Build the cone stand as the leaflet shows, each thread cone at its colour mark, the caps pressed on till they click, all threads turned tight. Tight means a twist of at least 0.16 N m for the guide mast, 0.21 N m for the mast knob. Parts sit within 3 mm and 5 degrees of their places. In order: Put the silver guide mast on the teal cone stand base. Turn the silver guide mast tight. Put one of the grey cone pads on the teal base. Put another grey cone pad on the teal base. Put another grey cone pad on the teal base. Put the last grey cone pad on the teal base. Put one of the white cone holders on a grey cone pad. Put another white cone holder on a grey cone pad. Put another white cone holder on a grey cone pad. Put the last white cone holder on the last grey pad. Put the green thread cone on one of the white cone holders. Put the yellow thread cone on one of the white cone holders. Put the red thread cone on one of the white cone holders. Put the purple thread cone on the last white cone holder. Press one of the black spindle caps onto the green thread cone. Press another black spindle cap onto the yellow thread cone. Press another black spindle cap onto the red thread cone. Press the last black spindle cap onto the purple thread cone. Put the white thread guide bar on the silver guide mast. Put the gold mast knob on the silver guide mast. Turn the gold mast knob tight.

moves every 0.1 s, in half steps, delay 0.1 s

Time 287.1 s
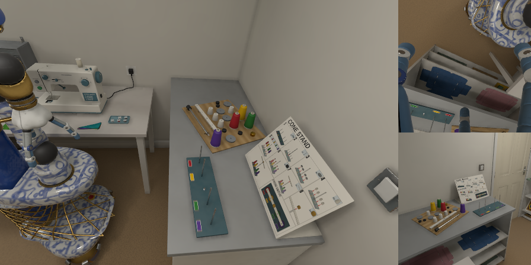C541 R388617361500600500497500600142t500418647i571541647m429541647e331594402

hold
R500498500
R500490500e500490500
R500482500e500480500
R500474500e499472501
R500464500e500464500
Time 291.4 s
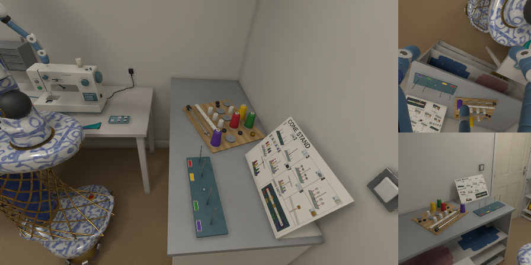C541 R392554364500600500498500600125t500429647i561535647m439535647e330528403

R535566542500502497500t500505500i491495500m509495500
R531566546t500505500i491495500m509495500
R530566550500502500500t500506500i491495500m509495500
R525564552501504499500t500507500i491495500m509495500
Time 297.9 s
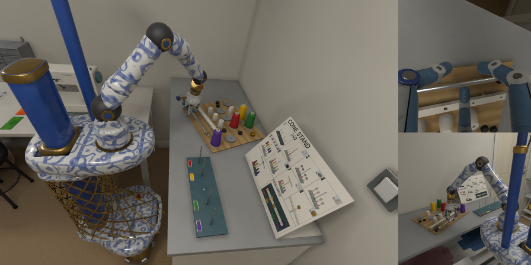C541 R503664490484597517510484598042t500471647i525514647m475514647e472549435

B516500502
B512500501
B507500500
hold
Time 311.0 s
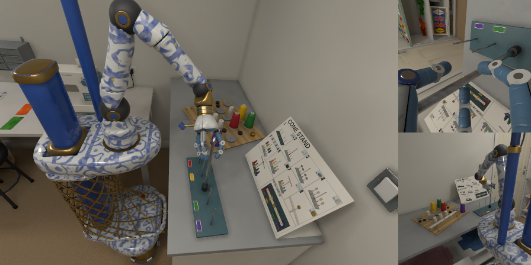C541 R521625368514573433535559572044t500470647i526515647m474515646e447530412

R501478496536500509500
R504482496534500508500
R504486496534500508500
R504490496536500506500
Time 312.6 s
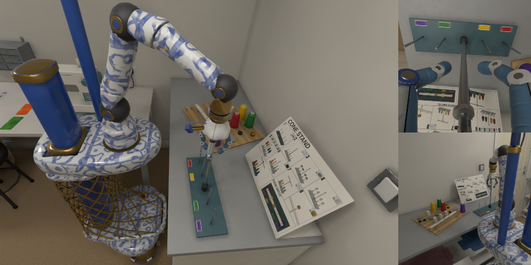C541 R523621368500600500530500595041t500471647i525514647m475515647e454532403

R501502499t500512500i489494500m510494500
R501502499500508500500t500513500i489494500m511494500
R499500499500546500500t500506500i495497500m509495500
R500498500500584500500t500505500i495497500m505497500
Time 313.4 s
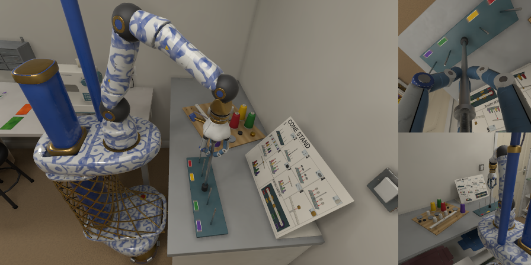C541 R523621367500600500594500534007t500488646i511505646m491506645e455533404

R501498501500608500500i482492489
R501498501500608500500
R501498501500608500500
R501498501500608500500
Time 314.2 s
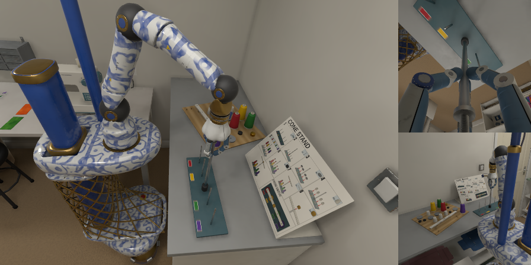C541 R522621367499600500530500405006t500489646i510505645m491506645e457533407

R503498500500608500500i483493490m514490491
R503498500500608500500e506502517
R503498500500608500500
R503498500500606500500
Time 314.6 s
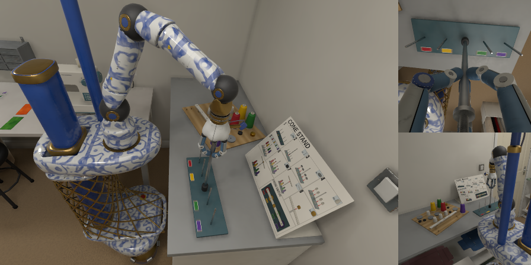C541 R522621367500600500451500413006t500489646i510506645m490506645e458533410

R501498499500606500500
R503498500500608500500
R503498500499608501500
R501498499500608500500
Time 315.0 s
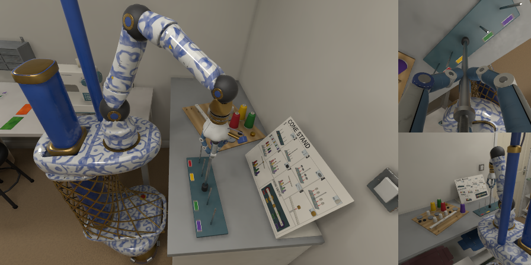C541 R522621367500600500404500473006t500489645i510506646m491506645e460534413

R501498499500608500500i483492489m514489489
R501498499500600500500
R501498499499564501500
hold
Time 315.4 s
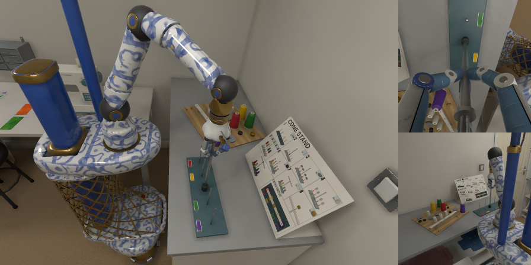C541 R523621368500600500408500539006t500489645i510506646m491506645e461535416

R501498499500504500500
hold
Rt500509495i487494492m510492493
R501498499500496500500t500503499i495498498m504497498
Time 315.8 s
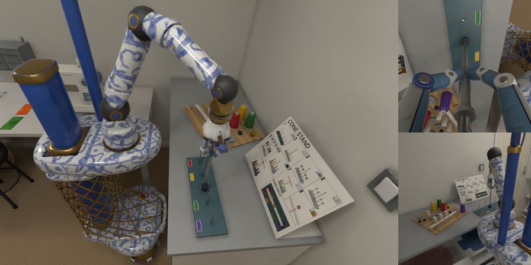C541 R523621367500600500409500541007t500489645i510506646m491506645e462535416

R501498499500488500500t500499500i501500500m499500500
R501498499500452500500t500499500i501500500m499500500
R500498500500414500500t500498500i501500500m499500500
R500498500500396500500t500498500i502501500m499501500
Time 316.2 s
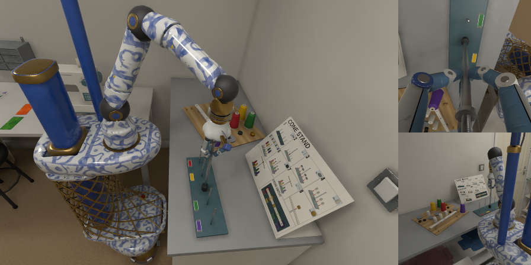C541 R523621367500600500400500508011t500488646i512507646m488507646e461535414

R500498500500392497500t500496500i503501499m498502499
R500500500500392497500m498502499
R499500499500392500500i501501500
R500500500500392500500t500499500i501501500m499500500
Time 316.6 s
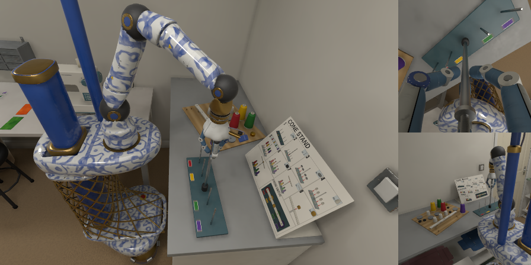C541 R523621367500600500425500434017t500484646i515508646m486509645e458534411

R500500500500392500500t500498500i501501501m499500501
R500498500500392500500m498500502
R500498500500394500500t500498501i501501501
R500500500501392499500m499501501
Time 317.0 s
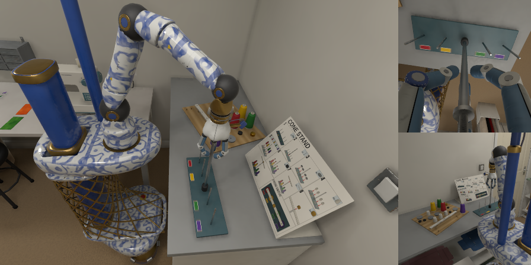C541 R523621367500600500495500400020t500482646i516509646m484509646e457533408

R500500500501392499500i501500500
R500500500499392499500
R500500500499394499500
R500498500500392500500m499500500
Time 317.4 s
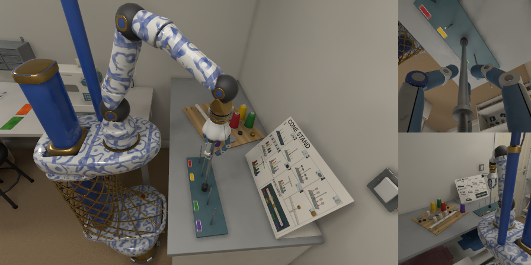C541 R523621367500600500569499427022t500481647i516509647m484510647e456533406

R500498500500392500500
R500500500500392500500
R500500500500394500500
R500500500500392500500
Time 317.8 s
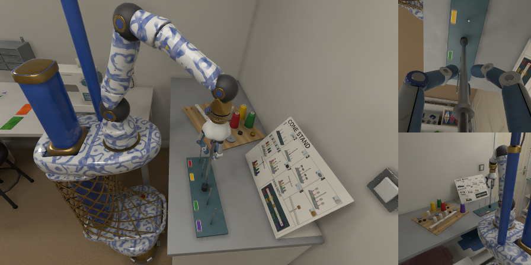C541 R523621367500600500600500499022t500481647i516509647m483510647e455532404

R500500500500392500500
R500500500500394500500
R500500500499394499500
R500500500499392499500
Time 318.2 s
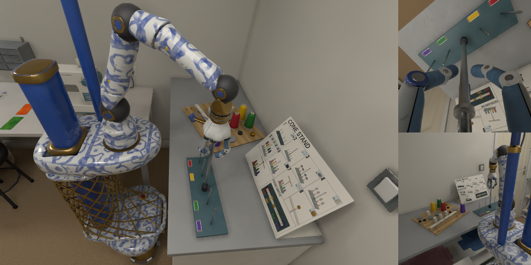C541 R523621367500600500571500571022t500481647i516509647m483510647e454532403

R499498501500392500500
R500498500500392500500
R500500500500392500500
R500500500500392500500
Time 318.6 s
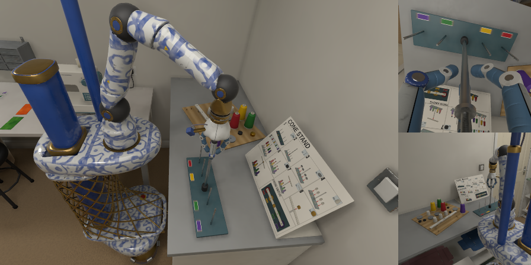C541 R523621367500600500497500600022t500481647i516509647m483510647e453532401

R500500500499392499500
R499500499500394497500
R500498500500400500500
R499498501500436500500
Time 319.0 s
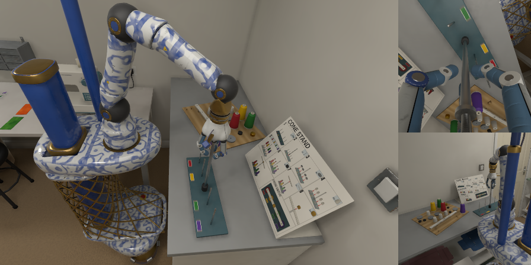C541 R523621367500600500428500569022t500481647i517509647m483510647e453532400

R499498501
hold
hold
hold
Rt500505500i496498500m504497500
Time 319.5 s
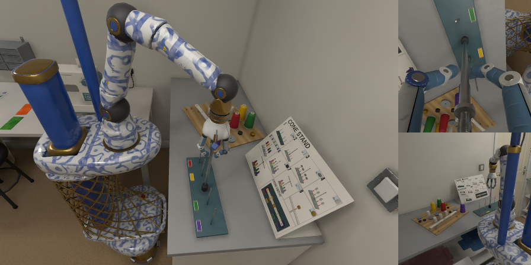C541 R523621368500600500421500562022t500481647i516509647m483510647e452532400

hold
Rt500506500i496498500m505497500
Rt500504500i496497500m505498500
Rt500504498i495497498m505497498
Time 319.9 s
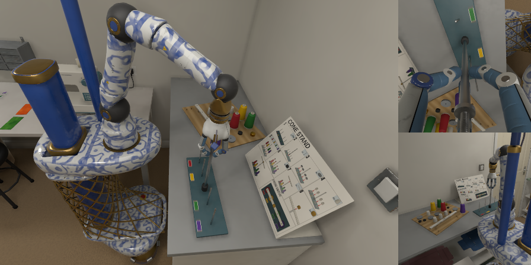C541 R523621368500600500421500562011t500487647i512507647m488506647e452532400

Rt500509495i489494493m511494493
Rt500513492i483491489m516491489
Rt500513492i484490489m516491489
R500498500500524500500t500513493i484490489
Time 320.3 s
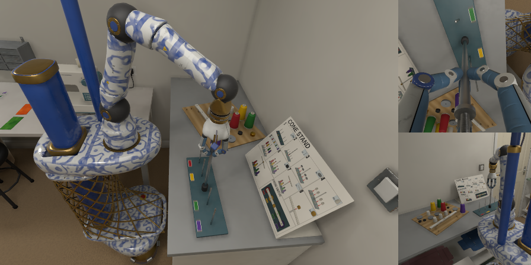C541 R523621368500600500421500562006t500489645i510506646m491505645e452532400

R500498500500566500500
R500496500500596500500i483491489
R499496501500606500500
R499498501501608501500
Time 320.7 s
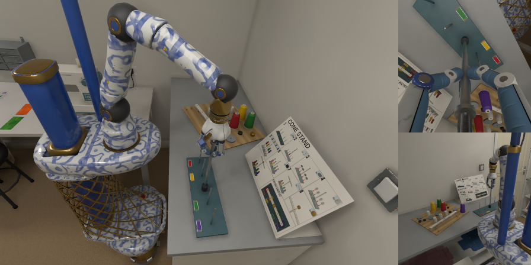C541 R523621368500600500471500596006t500489646i511505646m491506645e453532401

R499498501501610501500
R500496500501608501500
R499496501500608500500e506500514
R499498501500608500500
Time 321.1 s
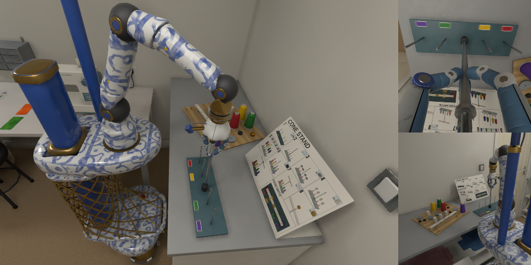C541 R523621367500600500550500587006t500489646i511505645m491506645e454532403

R499496501500608500500
R499496501501608501500
R500498503501608501500
R500496503501608501500
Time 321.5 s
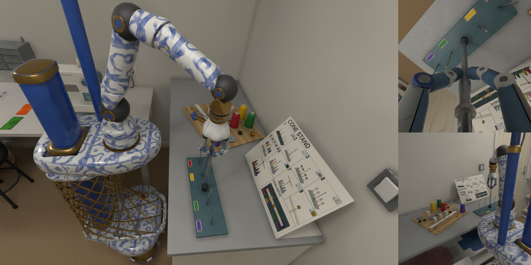C541 R522621367500600500597500524006t500489646i511505645m491505645e455532404

R500496503500608500500m514490490
R500498503500608500500
R500496503500608500500
R501496501500608500500
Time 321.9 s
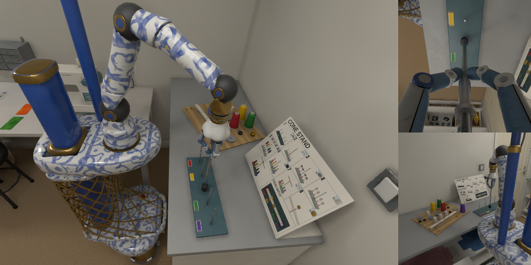C541 R522621367500600500585500447006t500489646i510506645m491505645e455532406

R501496501500608500500
R501496501500608500500
R501496501500608500500
R501496501500610500500
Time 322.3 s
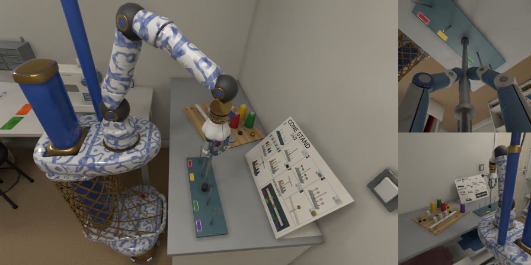C541 R522621367500600500521500402006t500489646i510506645m491505645e456533408

R501496501501610499500
R501496501500608500500
R501496501500608500500
R501496501500608500500
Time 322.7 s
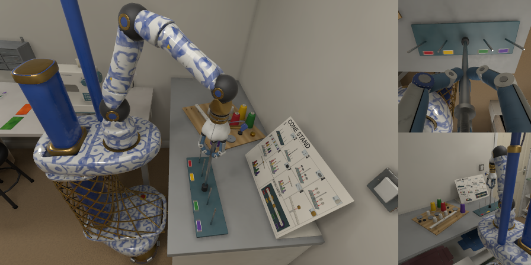C541 R522621368500600500443500418006t500489646i510506645m491506645e457533410

R500496500500608500500
R501496499500608500500
R500496500500608500500e512506519
R500496500500608500500
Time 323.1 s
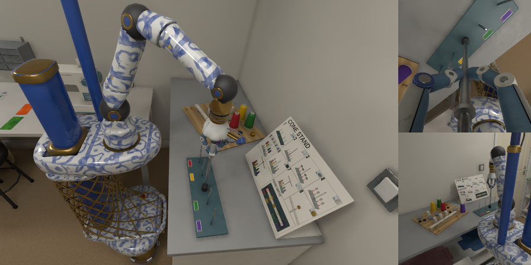C541 R522621368500600500401500484006t500489646i510506645m491506645e459534413

R500496500500608500500
R500496500501586501500
R500496500500542503500
hold
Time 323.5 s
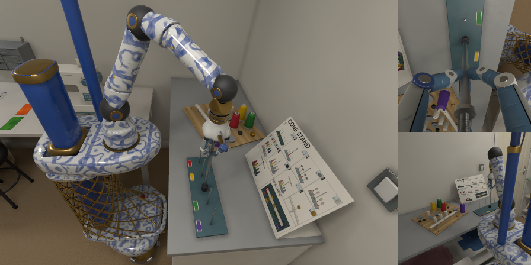C541 R523621368500600500409500541006t500489646i511506646m491505645e461535416

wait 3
R500494500
R500492500
hold
hold
R500500500
hold
Ri482491488m514489490
R500498500
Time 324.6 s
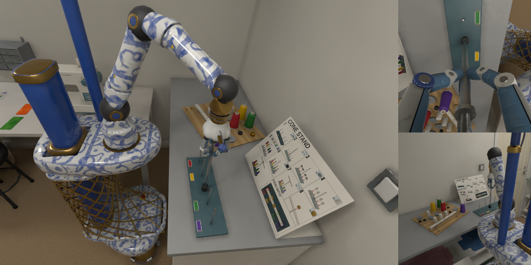C541 R523621368500600500409500541006t500489646i511506646m491505645e461535416

Rt500508496i489495494m508493495
R500494500500498500500t500501499i498499499m502499499
R500492500500480500500t500499500i501500500m500501500
R500494500500440500500t500499500i501500500m499501500
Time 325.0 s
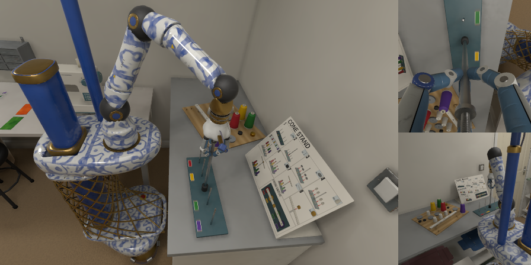C541 R523621368500600500408500539009t500488646i512507646m490506646e461535416

R499496499501408499500t500498499i501500499m499501499
R499498499500394497500t500498499i502501499m498501499
R500500500499394499500t500497500i503502500m497502500
R499498501500392500500i502501500
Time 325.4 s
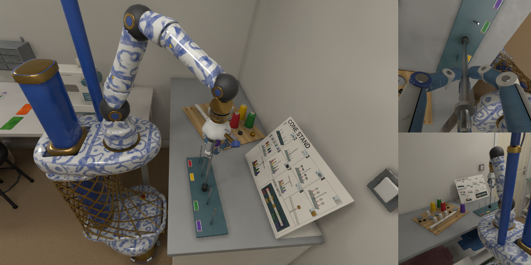C541 R523620367500600500404500473013t500486645i513507645m488507645e458534412

R500500500500392500500t500497501
R500500500500394500500i501501501m498501501
R500498500500394500500t500498501
R500498500501394499500i501501501m498501501
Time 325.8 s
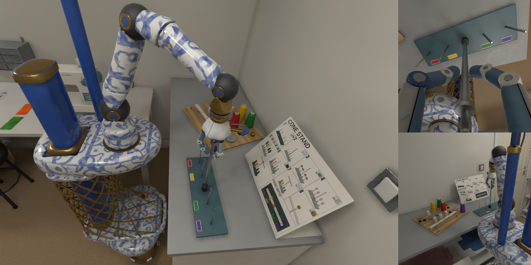C541 R522620368500600500452500412019t500483646i515509646m485509646e457533409

R500500500501392499500t500499500
R500500500499394499500t500499500
R500500500499394499500
R500500500500394500500
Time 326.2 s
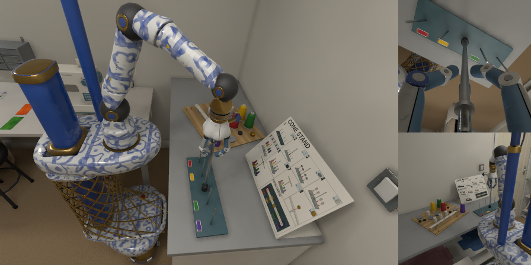C541 R523620368500600500529500404021t500481646i516509647m484509647e455533407

R500500500500392500500
R500498500500392500500
R500498500500394500500
R500500500500394500500
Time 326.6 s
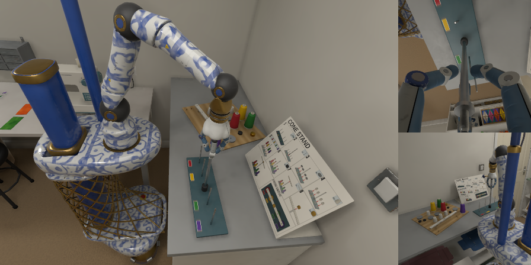C541 R522620368500600500589500455021t500481647i516509647m484509647e455532405

R500500500500392500500
R500500500500392500500
R500500500500392500500
R500500500500392500500
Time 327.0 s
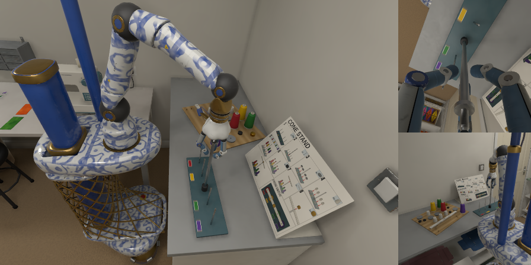C541 R522620367500600500595500533021t500481647i516509647m484509647e454532404

R500498500499394499500
R500498500499394499500
R500500500500392500500
R500500500500392500500
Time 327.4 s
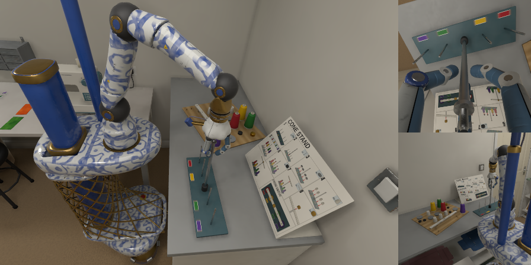C541 R522620368500600500542500591021t500481647i516509647m484509647e453532402

R500500500500394500500
R499498501500394500500
R500500500500394500500
R500500500500394497500
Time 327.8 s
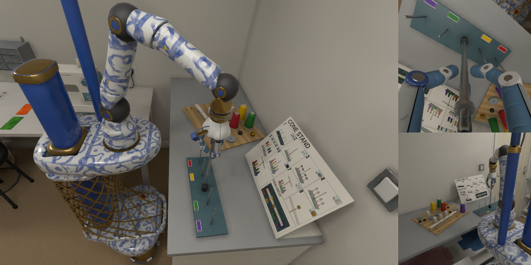C541 R522620368500600500465500594021t500481647i516509647m484509647e453532401

R500500500500408497500
R499498499500450500500
hold
hold
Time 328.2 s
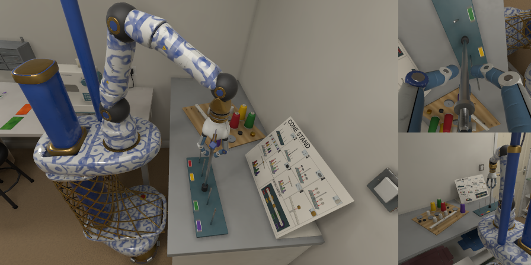C541 R522620368500600500423500563021t500481647i516509647m484509647e452532400

hold
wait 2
R500502500
R500504500
hold
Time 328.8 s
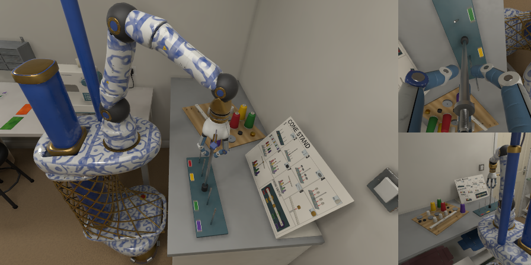C541 R522620368500600500423500564021t500481647i516509647m484509647e452532400

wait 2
Rt500504500i496498500m504497500
Rt500505500
Rt500505500i495497500m505497500
Ri498499500m502499500
